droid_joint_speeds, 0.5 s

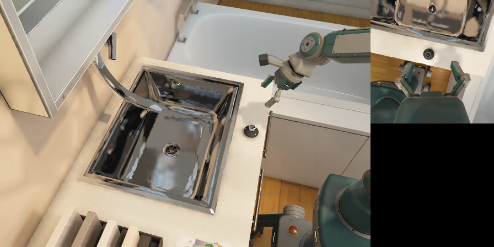R joints 41 -4 129 38 43 99, 367 -189 289, 49 13 -86, 25 -97 -1, 70. Camera 424 537 992, 15 -62 -77, -97 -26 1

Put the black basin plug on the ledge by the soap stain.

done
